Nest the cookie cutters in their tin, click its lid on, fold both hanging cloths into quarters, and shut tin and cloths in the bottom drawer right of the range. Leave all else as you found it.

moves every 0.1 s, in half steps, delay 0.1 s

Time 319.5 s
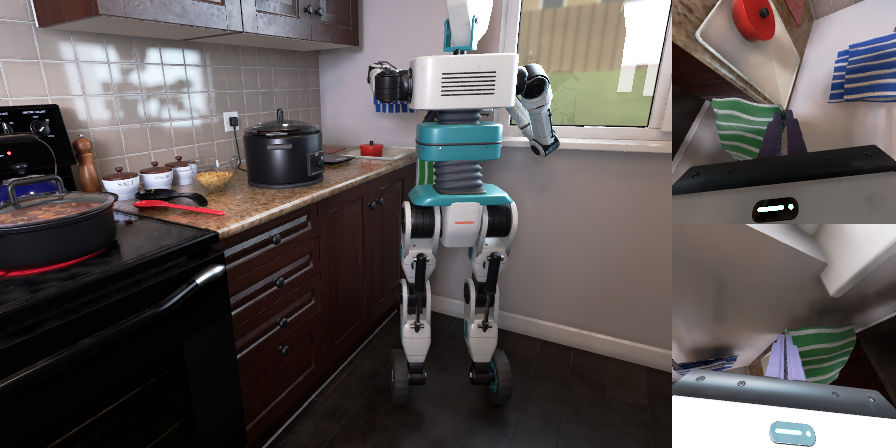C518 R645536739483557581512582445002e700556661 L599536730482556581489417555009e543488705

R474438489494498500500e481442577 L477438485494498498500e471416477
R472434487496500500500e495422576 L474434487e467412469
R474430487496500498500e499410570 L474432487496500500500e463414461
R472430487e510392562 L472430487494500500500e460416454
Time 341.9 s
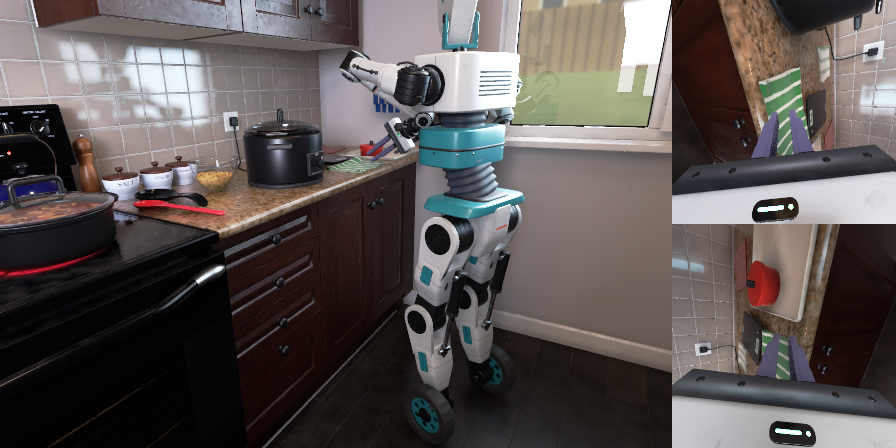C518 R560565708433557548546582467017e672529706 L531565667433557548454418533020e516482631

L502498500 B525499469
B510500487
R500498496 L500498496
hold
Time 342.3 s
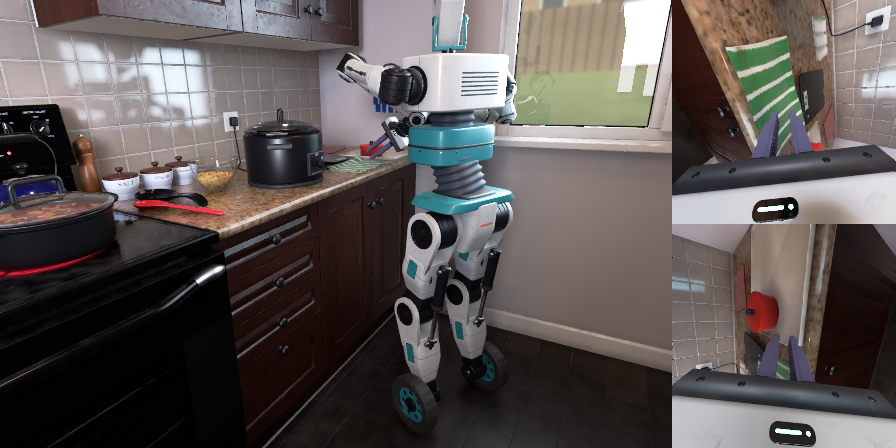C518 R564565719437557553543582463017e677529709 L532565680437557553456418537020e513482649

hold
L498502502
hold
hold
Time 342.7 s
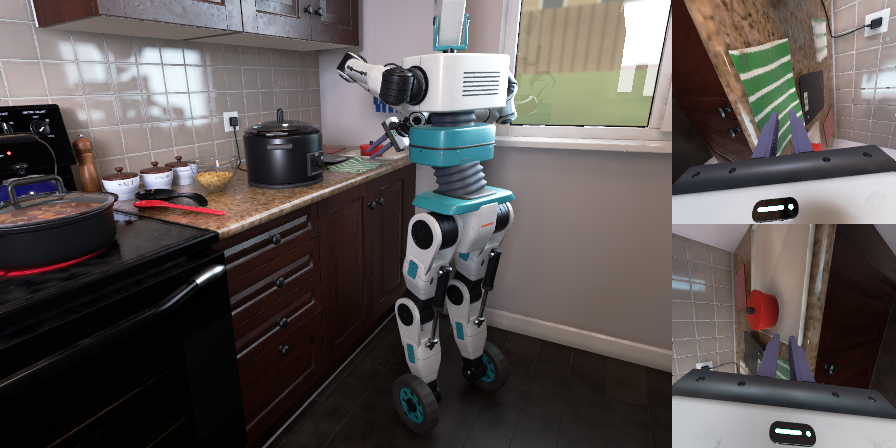C518 R564565718437557553544582463017e677529709 L531565679437557553456418537020e513482648

hold
R500500500500500500540 L498500500500500500540
R498498496496504498540 L492498500498504496540
R494494488492510494540 L486494501494510494540
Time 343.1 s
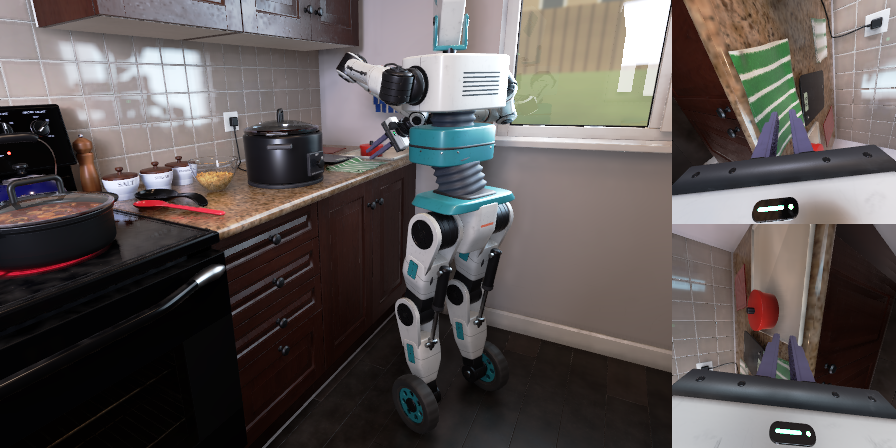C518 R564565718438557553544582463017e677529709 L531565679438558553456418537020e513482648

R491492482490514490540 L476492501490516490540
R489490478488516488540 L470492501488518488534
R487490475485518485521 L468490501487520485500
R485488473483520485500 L466488503485522485500
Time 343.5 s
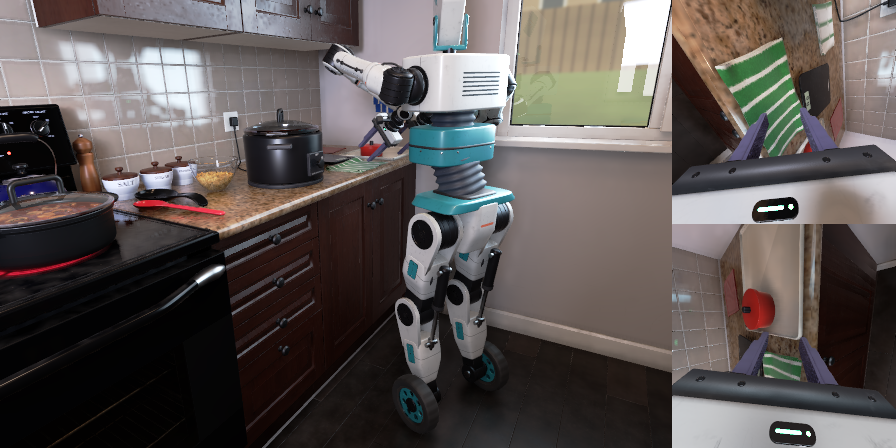C518 R562563713448566554545575451060e664532712 L526563680449566555455425549060e501476639

R483488471482520487500 L466486503483522485500
R485488469482520487500 L468488503483522485500
R485488469482520487500e410488503 L468488503483522485500
R481488469482520489500e418472503 L468488503482522487500
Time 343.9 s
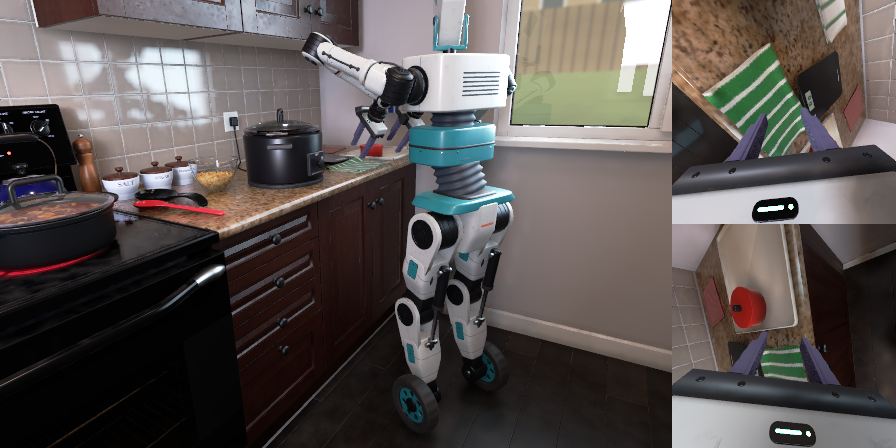C518 R558560707463578550543562435061e643533714 L518560680467578552457438565062e485468619

R481488469480520489500e426466501 L470486503482524487500
R481488471480520491500e438454504 L470486505482524487500e476502435
R481488471480522493500e446448504 L470488505482522489500e476514449
R479488469478522493500e452454500 L472488505480522491500e483512465
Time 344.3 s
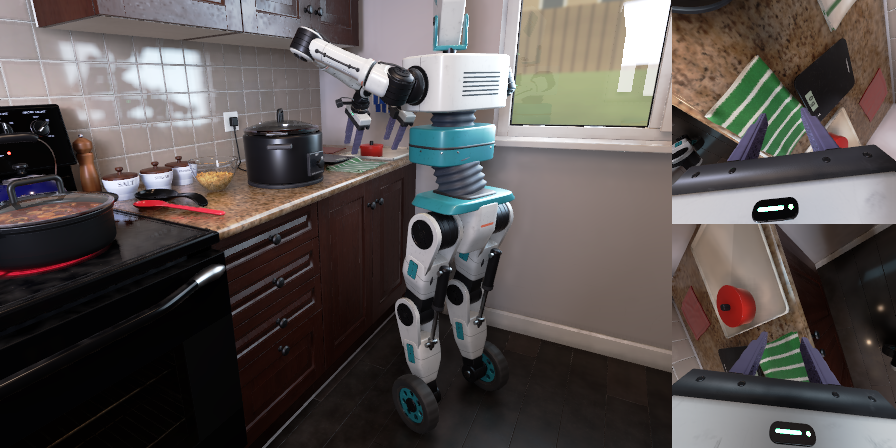C518 R554557699479588542534547418061e623523715 L510557681485589544465454582062e476467599

R479490469478520493500e458468496 L476490505480524491500
R481492471480520495500e462474493 L478492507482524493500
R479496471482522497500e468476493 L482496509482524495500
R479500471482524499500e472476493 L486498511482526495500
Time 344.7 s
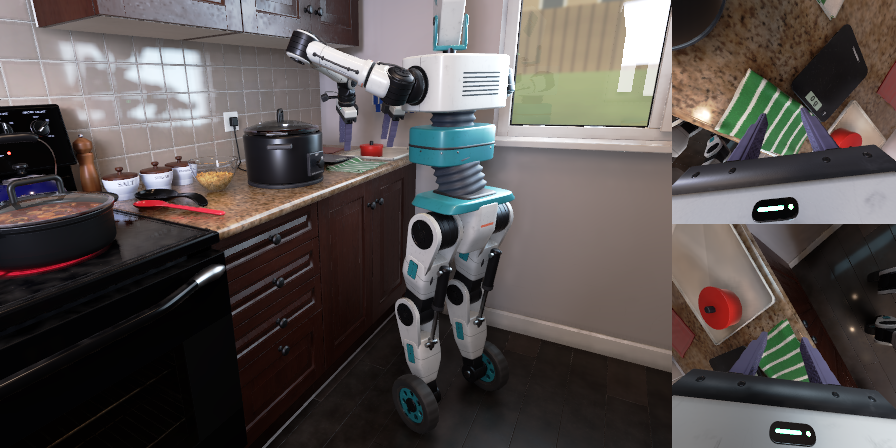C518 R550555693487594532523534409061e616517714 L506555682496594534477466591062e475469596

R479502473482524499500e478478495 L489502514484526495500
R479504475484524499500e480478495 L493506514486526495500
R479508477486526501500e480480493 L497508516488528498500
R479512477488526504500e486482495 L499512516488528500500
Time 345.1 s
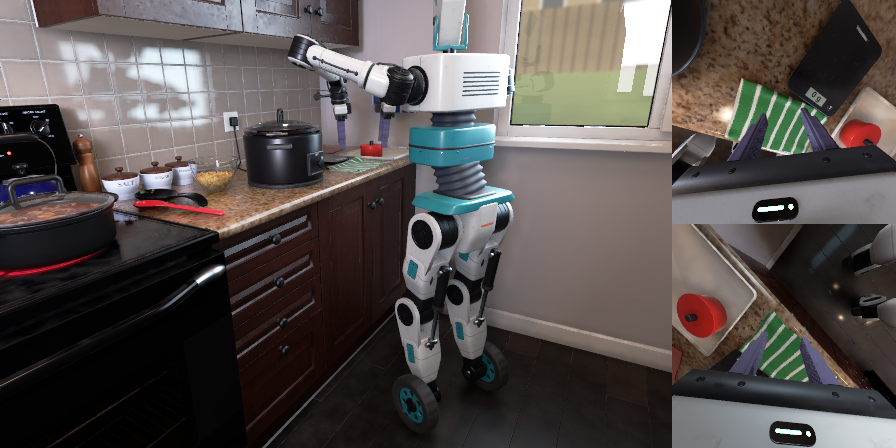C518 R544556687494598520502520402061e609511712 L504556686506598520498480598062e475472603

R479514481488526504500e490482498 L503514516488528500500
R479516483488528504500e490482498 L507516516490528500500
R479516483490528504500e492486498 L509516516490528500500
R477514483490528506500e490488496 L509516514490530500500
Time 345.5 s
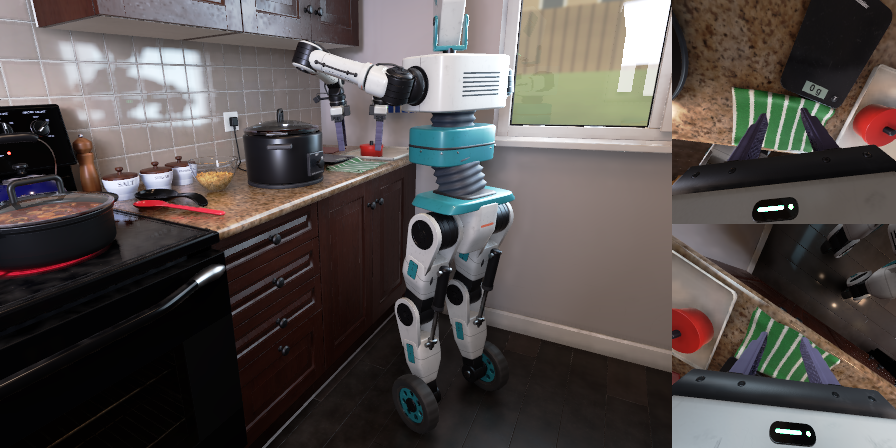C518 R539560683495599513480512403061e606507711 L505559690510599510520489597062e478476613

R476516487490528506500e494502496 L510516512490530502500
R476516489490528506500e492512494 L510516510490528502500
R476514491492524506500 L508514508490524502500
R480512493494520506500 L508512506492520502500
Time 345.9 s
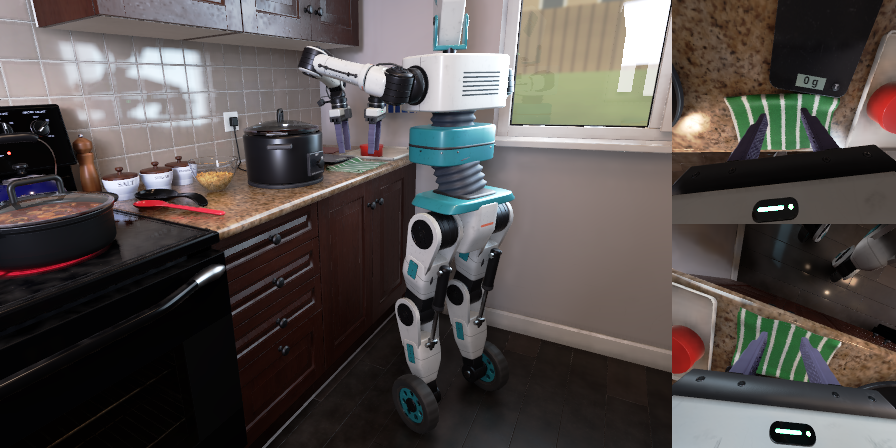C518 R534563680493600507460504409061e604508709 L507563692510599499540497591062e482479622

R486510495494516506500 L506510504494516502500
R490506498496512504500 L504506502496512502500
hold
L500502500
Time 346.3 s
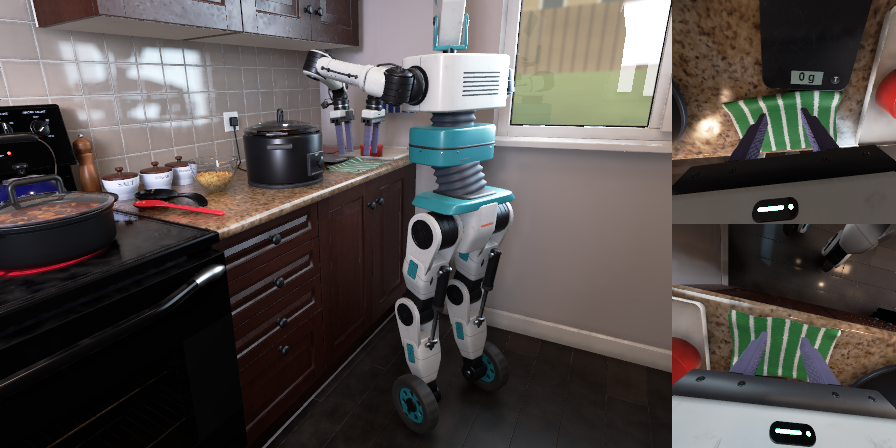C518 R532564680491599505451500413061e604510709 L508564692509599495549500587062e484480625

hold
hold
R500516500 L500514502
R500530498 L498528502
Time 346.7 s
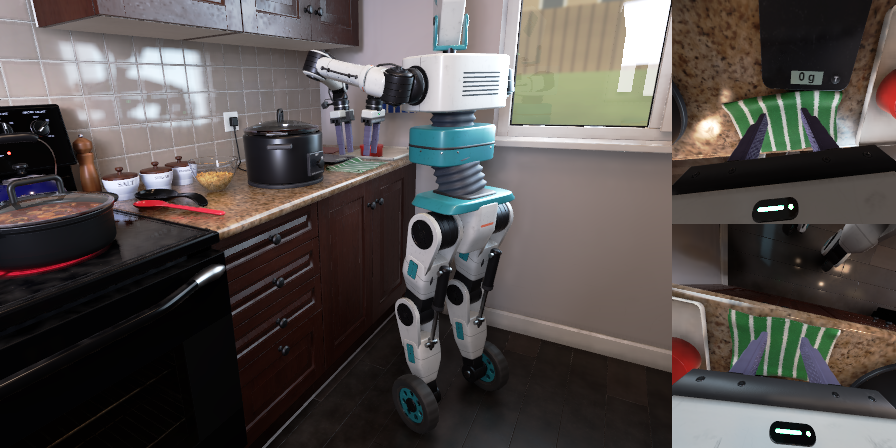C518 R532566679491599505451500413061e604511709 L508566693509599495549500587062e484481625

R500532500 L498532500
R500530502 L500532500e502508504
R500532500 L502532500
R500530500500502500500 L500528502502502500500
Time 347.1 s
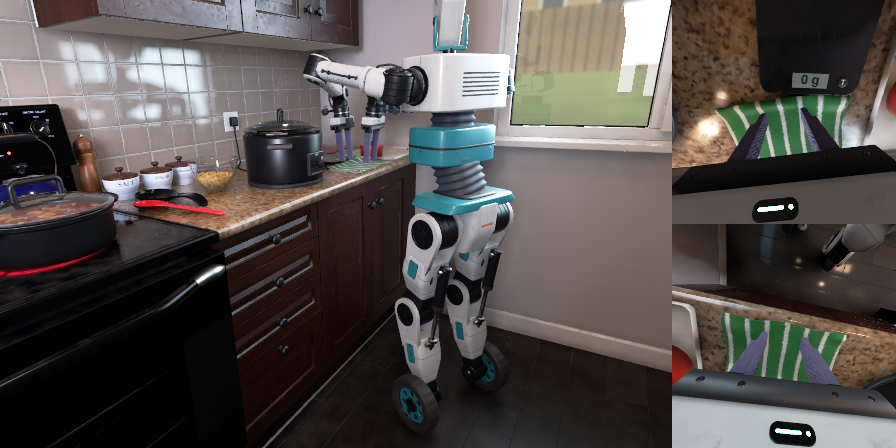C518 R532572679491599505451500413061e605514709 L508572693509599495549500587062e484483626

R500518500 L498518502
R500506500
hold
hold
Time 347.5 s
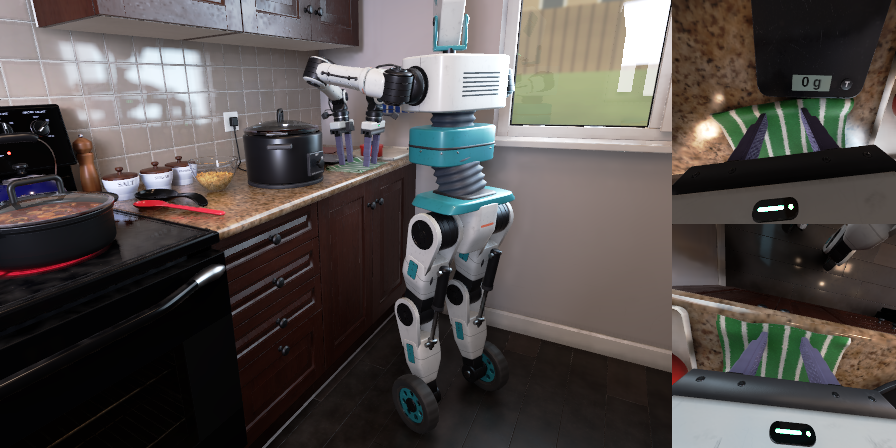C518 R532575679491599505451500413061e605516708 L508575693509599495549499587062e484485627

R500502500 L500500500
R500504500 L500504500
R498506500
R498506500 L500504500
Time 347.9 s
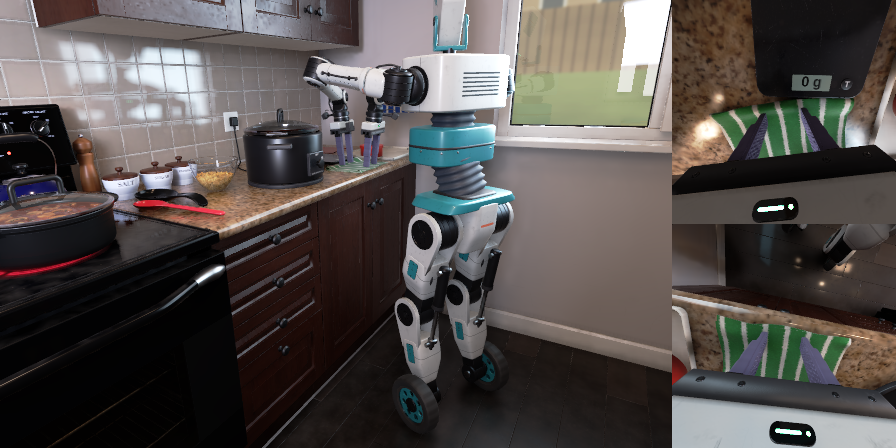C518 R532576680491599505451500413061e605517708 L508576693509599495549499587062e484486627

R500506500
R500506500 L502502500
R500506500 L502504500
R500508500
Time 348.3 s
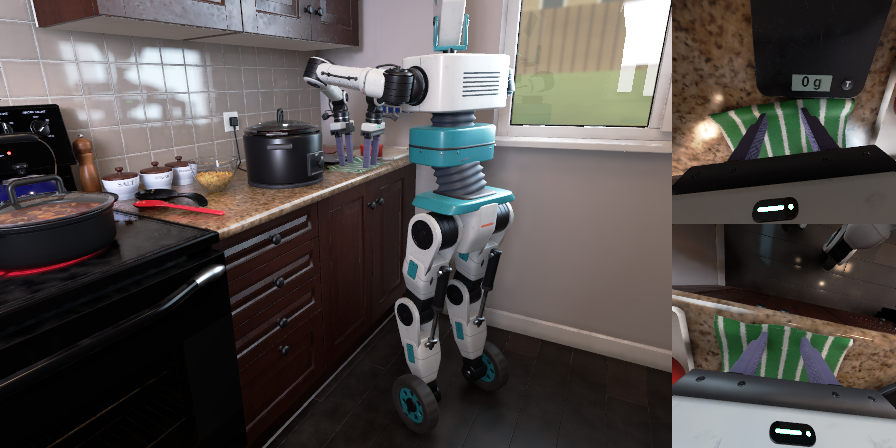C518 R532577679491599505451500413061e605517708 L508576693509599496549499587062e484486627

hold
R500506500 L498504500
L500506500
L500508500
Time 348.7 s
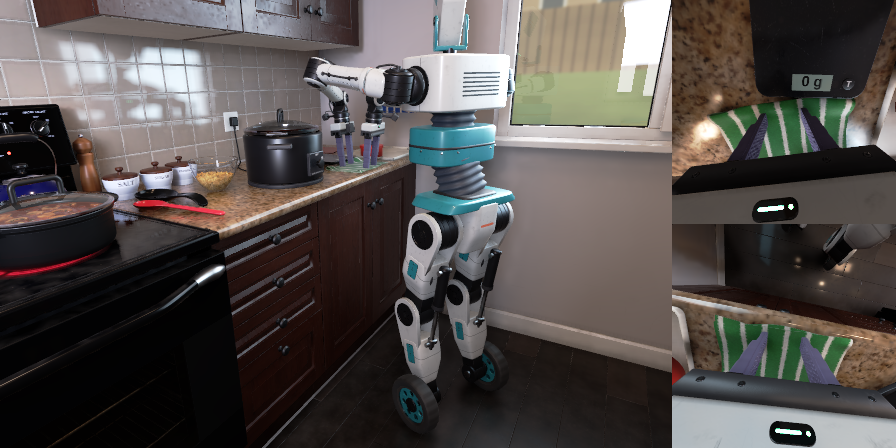C518 R531577679491599505451500413061e605517708 L508577693509599496549499587062e484486627

hold
L500508498500500500497
R500506500500500500495 L500506498500500500494
hold
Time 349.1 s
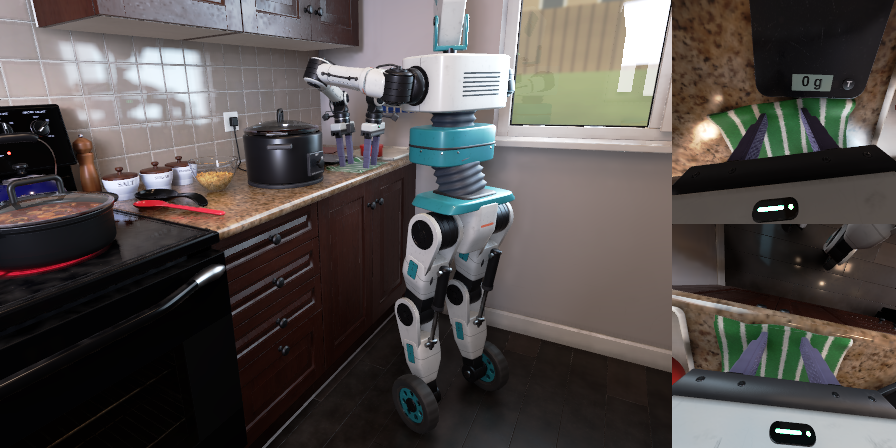C518 R531577679491599505451500413061e605517708 L508577693508600496549500587056e484486627

hold
hold
hold
hold
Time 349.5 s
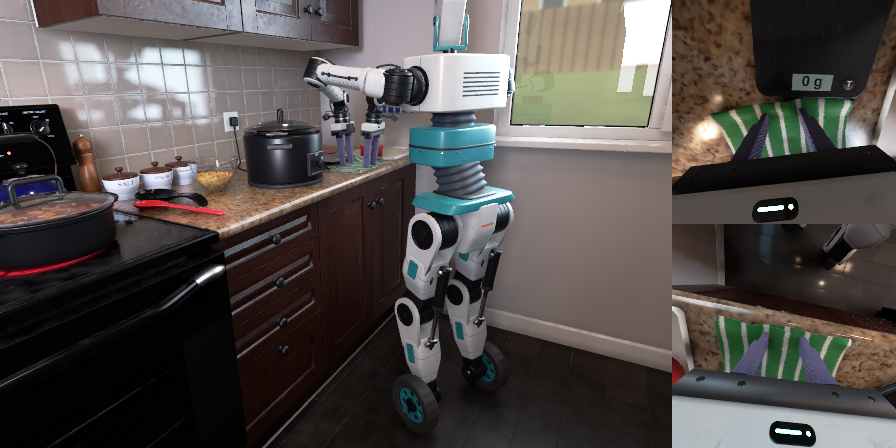C518 R531577679491599505451500413056e605517708 L508577693508600496549500587056e484486627

R500506502500500500495 L500506500498500498495
hold
L500508500500500500500
hold
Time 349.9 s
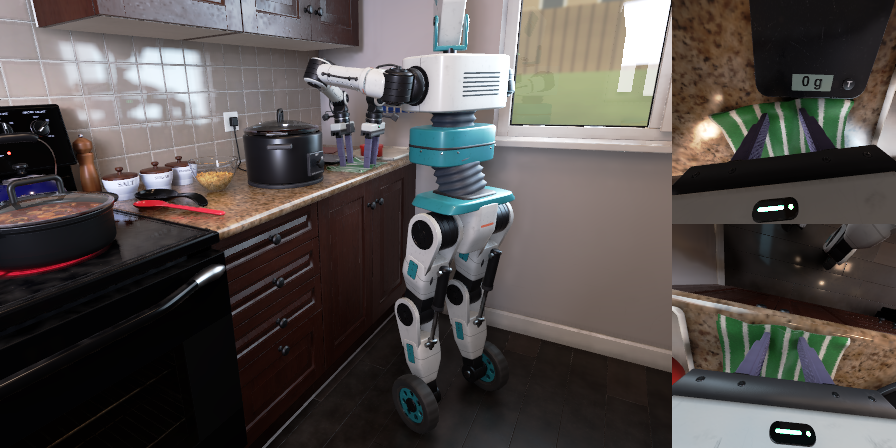C518 R531577679491599505451500413052e605517708 L508577693509599495549500587056e484487627

hold
L498506498
R500506500500500500494 L498506498500500498494
hold
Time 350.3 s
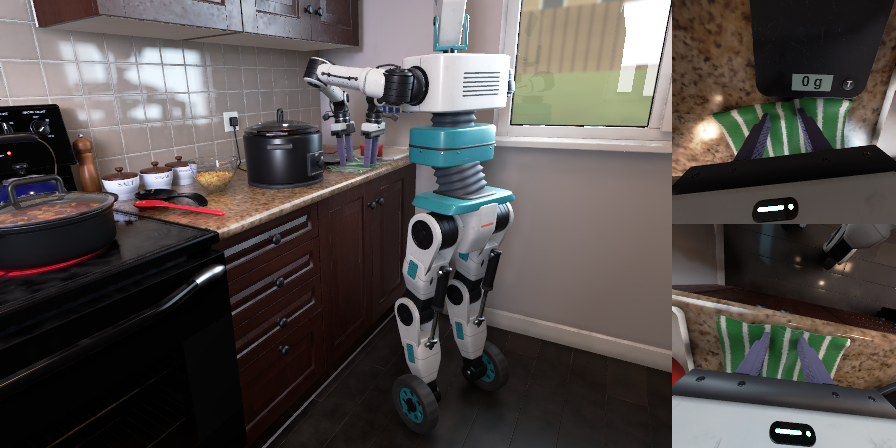C518 R531577679491599505451500413051e605517708 L508577693508600496549500587046e484486627

L500508500
L500508500498500500500
R500508502
hold
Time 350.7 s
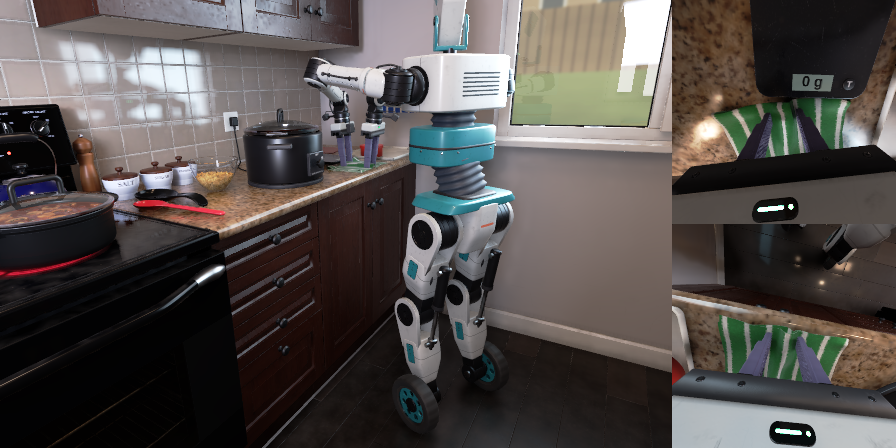C518 R531577679490599505451500413046e605517708 L508577693509600495549500587045e484487627

R500506502500500500495 L500506500500500500495
hold
R500508502 L500508500
hold
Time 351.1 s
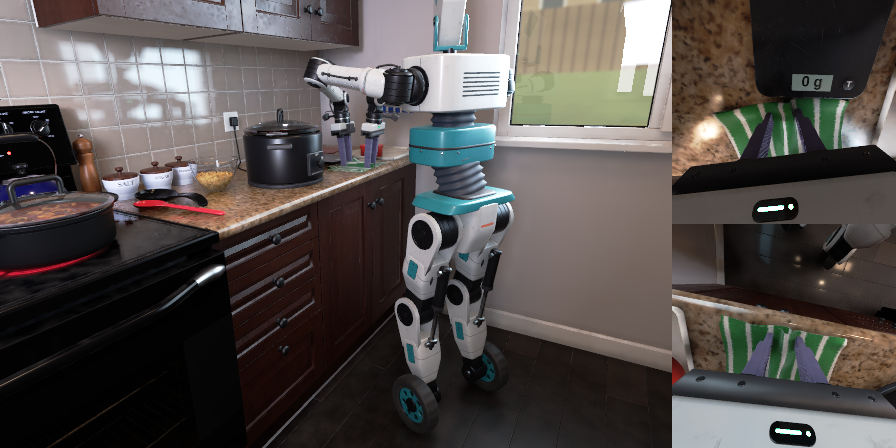C518 R531577679490599505451500413041e605517708 L508577693508600495549500587041e484486627

R500508502500500498494 L500506498500500498495
hold
hold
L500508500
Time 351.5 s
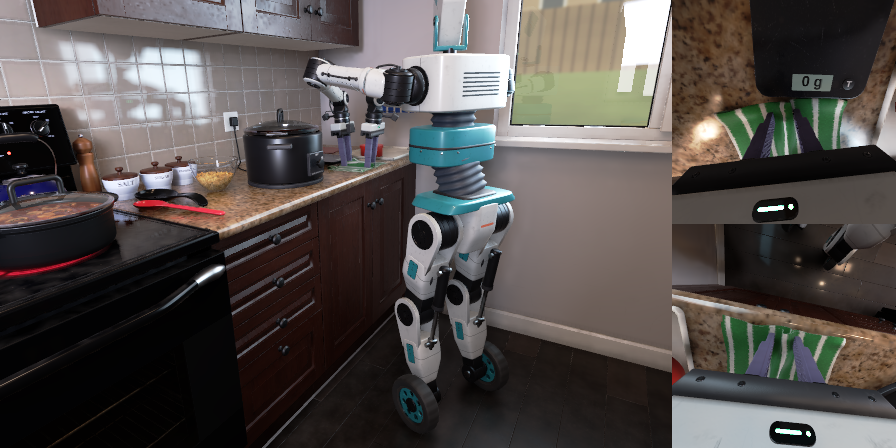C518 R531577679491599505451500413035e605517708 L508577693509600496549499587036e484486627

R502506502500500500495 L500508500498500500494
hold
R500508500
hold
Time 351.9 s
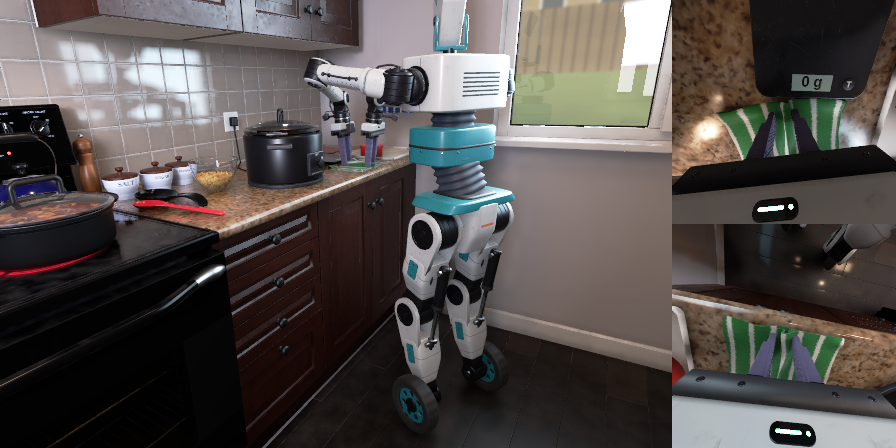C518 R531577679491599505451500413030e605517708 L508577693508600495549500587030e484487627

R502508500500500500495 L500506498500500498495
hold
L500508498
hold
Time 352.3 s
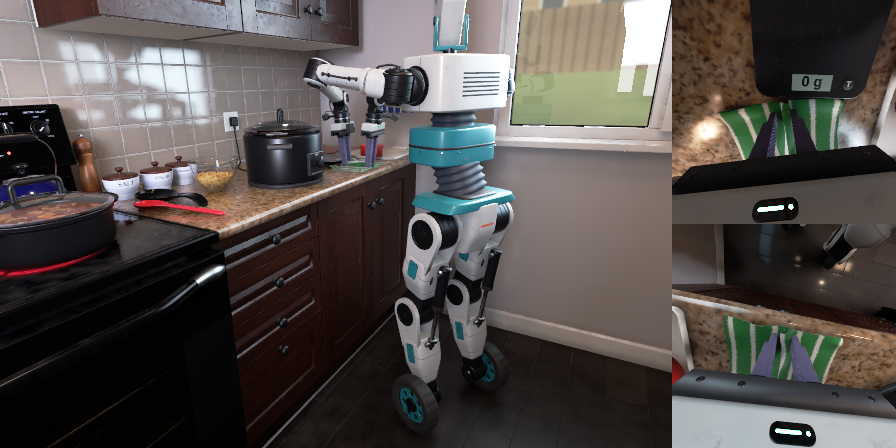C518 R531577679490599505451500413025e605517708 L508577693509600496549499587025e484487627

R500508502500500498494 L500508498498500500495
hold
hold
hold
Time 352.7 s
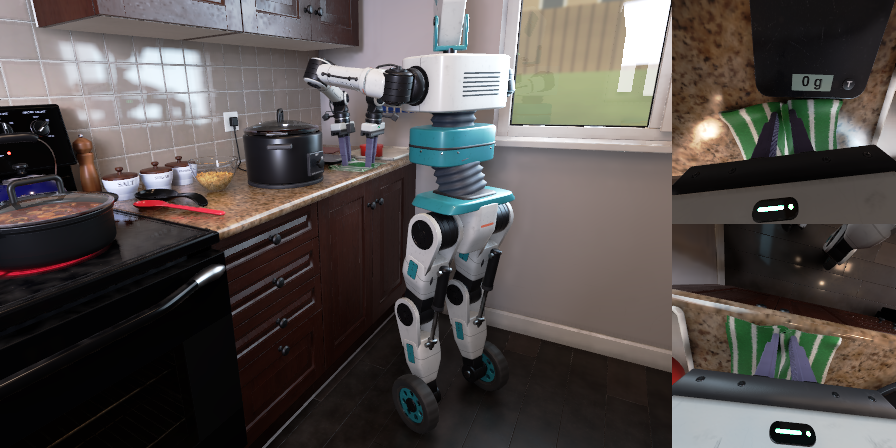C518 R531577679491599505451500413020e605517708 L508577693509600495549500587020e484487627

R502508502500500500495 L500508500500500500494
hold
L498508498
hold
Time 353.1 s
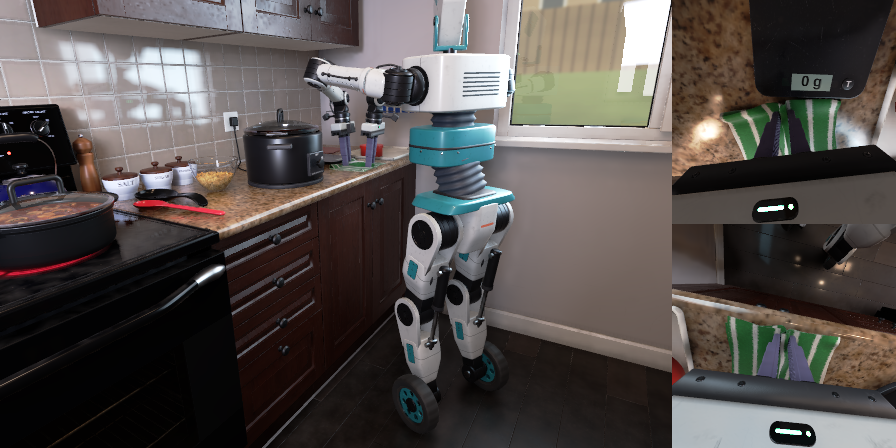C518 R531577679490599505451500413015e605517708 L509577693508600496549500587015e484487627

R502508502500500498495 L498508498498500498495
R502510502
hold
hold
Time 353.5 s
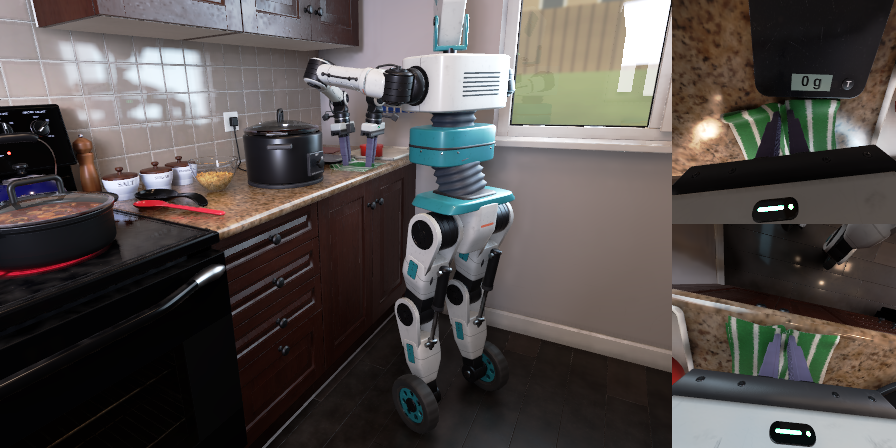C518 R531577679490599505451500413013e605517708 L509577693509599496549499587013e484487627

R502510502500500500495 L498510498500500500496
L498510498500500500504
L498508498498500500504
hold
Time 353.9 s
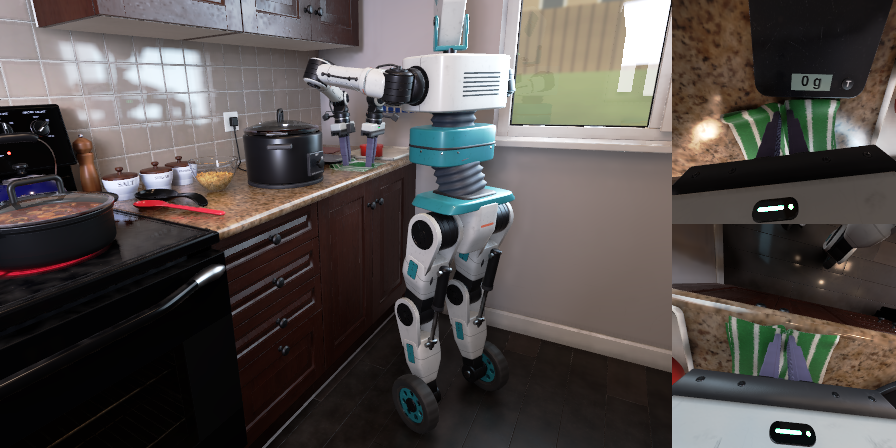C518 R531577679490599505451499413012e605517708 L509577693509600496549499587011e484487627

R502508502500500498496
hold
hold
R502510502
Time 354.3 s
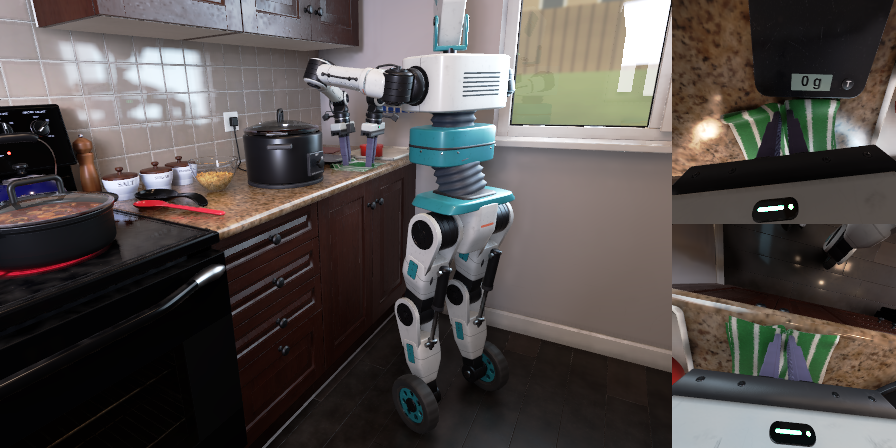C518 R531577679490599505451500413012e605517708 L509577693509599496549499587011e484487627

hold
hold
hold
hold
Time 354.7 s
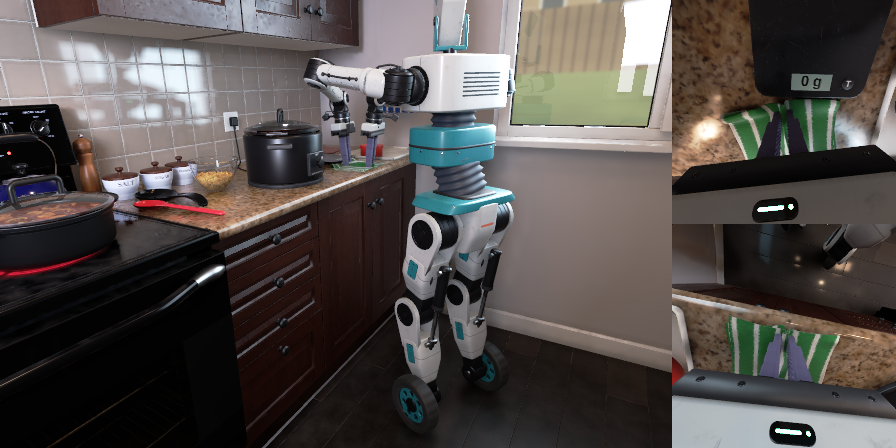C518 R531577679490599505451500413012e605517708 L509577693509599496549499587011e484487627

R502508502500500498490 L498508498500500500490
hold
L498508498498500500500
hold
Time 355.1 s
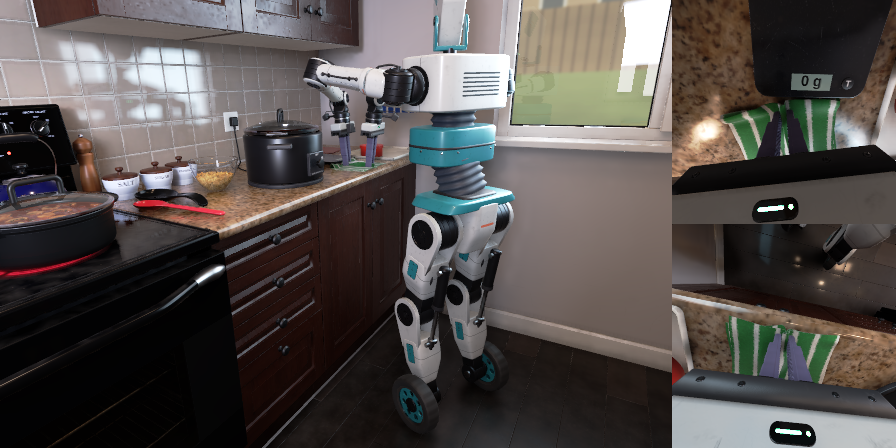C518 R531577679490599505451500413012e605517708 L509577693509599496549499587003e484487627

hold
hold
R504508502 L496506498
R504504502 L496502498
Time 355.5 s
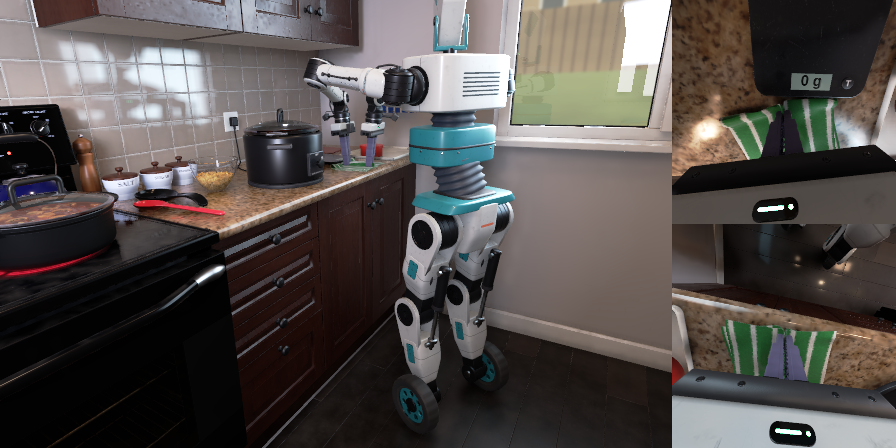C518 R531577679490599505451499413004e605517708 L509577693509599495549499587003e484487627

R504498500 L496496500
R504492500 L498490500
R502484500 L498482502
R502478500 L498478502
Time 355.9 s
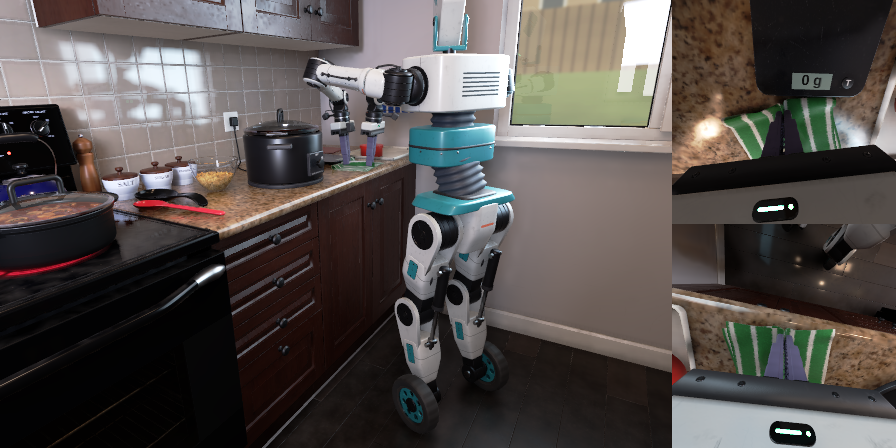C518 R531575680491599505451500413004e605516708 L509575693509599495549500587003e484486627

R500478498 L498478502
R502480498 L498478500
R502482500 L498480500
R500482500 L498482502
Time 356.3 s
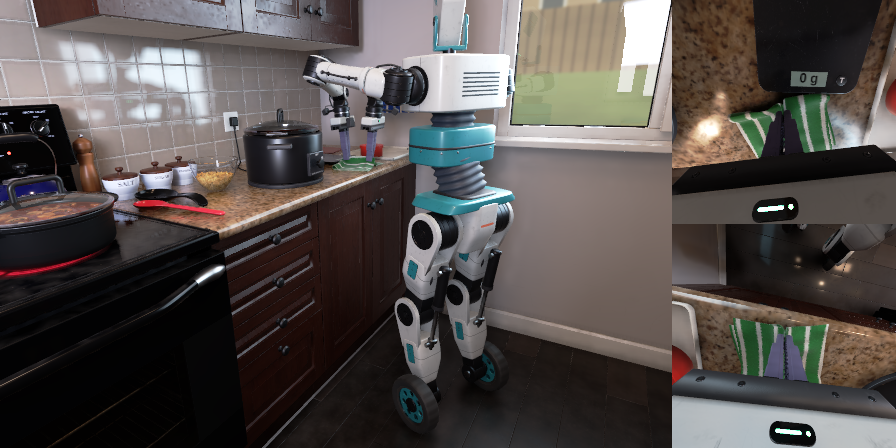C518 R531570680491599505451500413004e604514709 L509570692509599495549500587003e484484626

R500486500 L496484502
R500490500 L496488502
hold
R502500498
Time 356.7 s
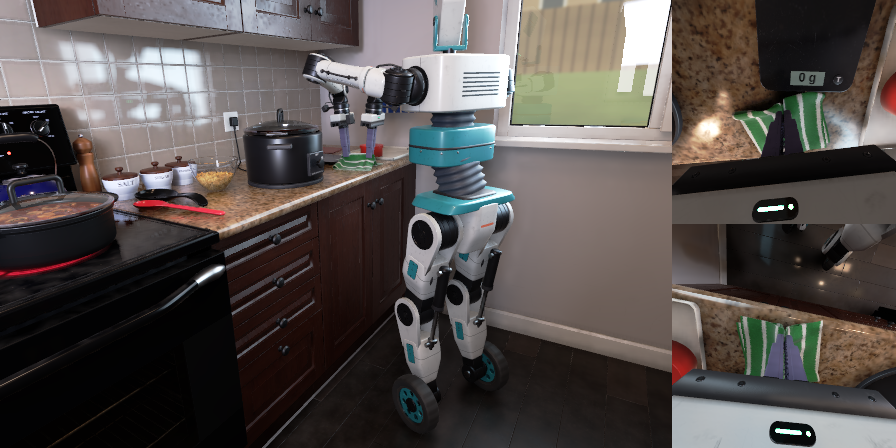C518 R531568680491599505451500413004e604513709 L508568693509599495549500587003e484483625

hold
hold
L498500500
R502498500 L498496500
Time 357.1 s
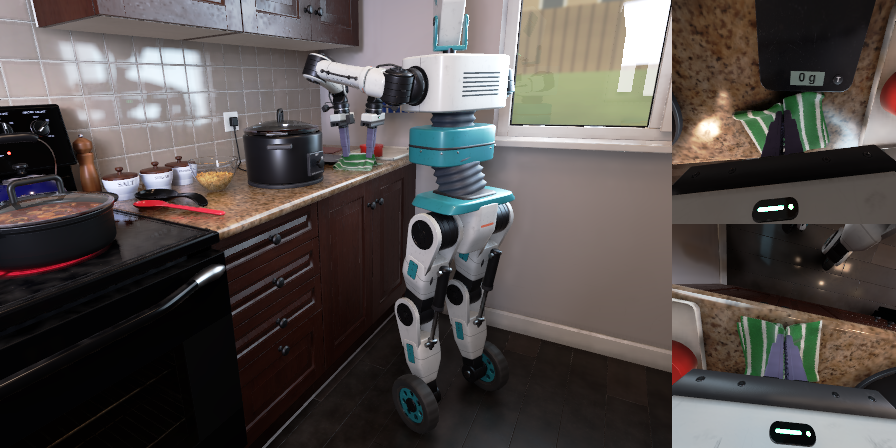C518 R531568680491599505451500413004e604513709 L509568693509599495549500587003e484483625

R502488500500502500500 L498486500e502486498
R500476498 L498476500
R500466498 L498466502
R500458500 L498456500
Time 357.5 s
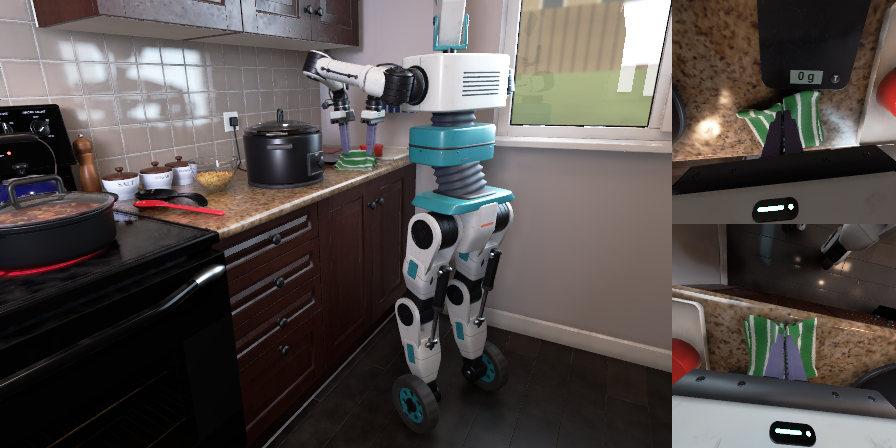C518 R531563680490599505450500413004e604510709 L509563693509599495549500587003e484480625

R502454500e492468500 L498450500
R500452498e492454500 L498450498
R498454494e494452500 L496454496
R494460490498500500500e490466496 L492458492500500502500
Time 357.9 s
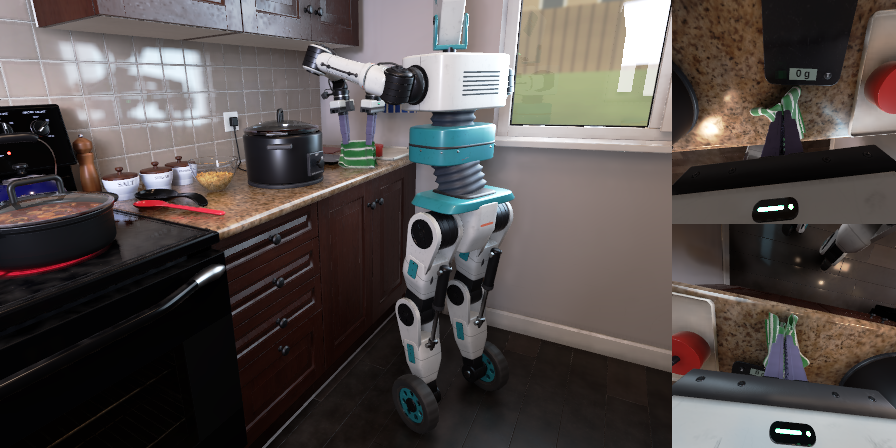C518 R531552679491599506450500413004e602501709 L508552692509599495549500587003e484475623

R491468486e486480493 L489466486498500502500
R489472480498500500500e484484489 L485470481498500502500e496490494
R485480473496500502500e482488487 L483478475496500502500e495486482
R481486469 L479486469496500502500e493484478
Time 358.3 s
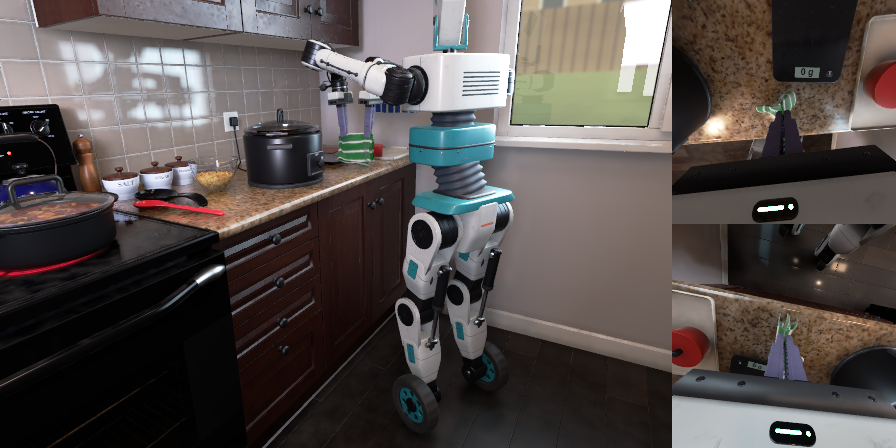C518 R529546676490599504450499413004e600498707 L506546689508599494549501587003e484473621

R477492463496500502500 L473492465496500504500
R474498459494500502500 L472496459496500504500
R472500457494502504500 L470498457496500504500
R472502455496502504500 L470500457494500504500
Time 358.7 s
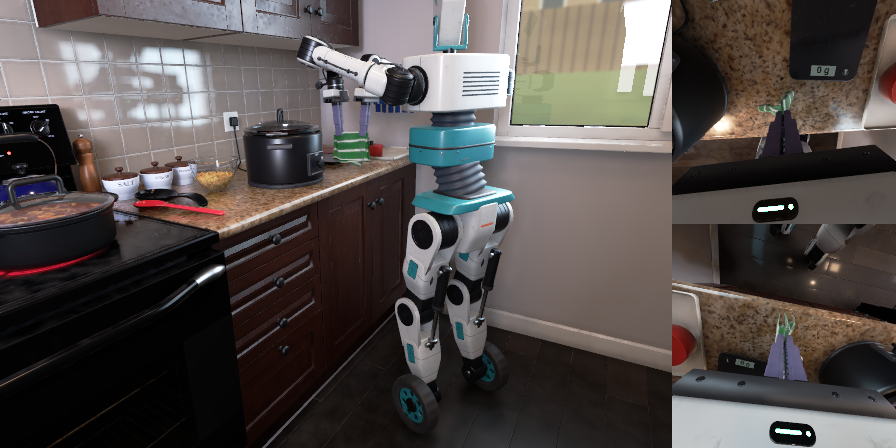C518 R523545666488599500450494414004e593497702 L500545679506599491549505587003e480471613

R470502455496500504500 L470502457494502504500
R470502455494500504500 L468502457494502504500e487496467
R472502453494502504500 L468502455494500504500e489494468
R474502455494502504500 L472500457494500504500e489498468
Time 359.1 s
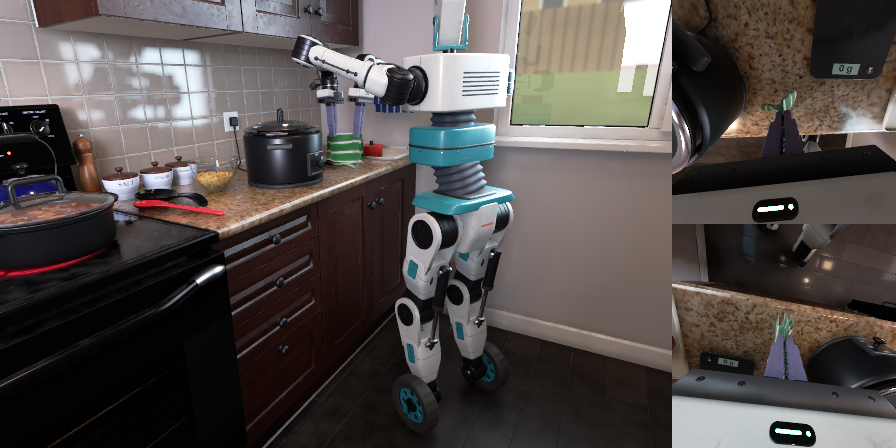C518 R517545658486599497450491414004e589497698 L494545671504599487550510586003e477471607

R476502459494500502500 L473500461e489500472
R479502467496500502500 L477500469496500502500
R485502475496500502500 L483502477496500502500
R491502484 L489502486
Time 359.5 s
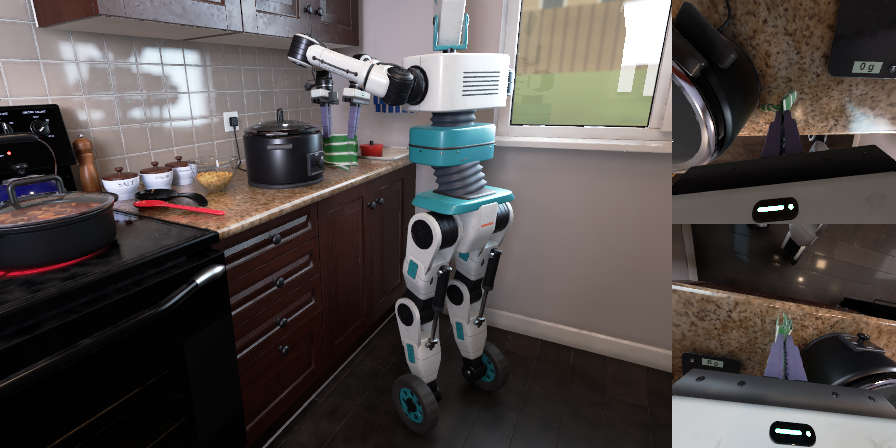C518 R512545650485599495449487415004e584497692 L489545663503599484550513586003e475471601

L494500494
hold
hold
hold
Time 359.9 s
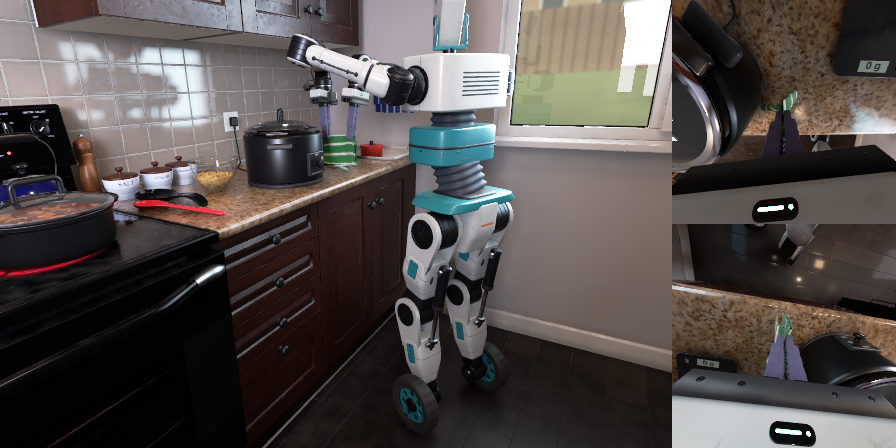C518 R511545649484599494450486415004e583498691 L488545662502599483550514586003e474471599

hold
hold
hold
hold
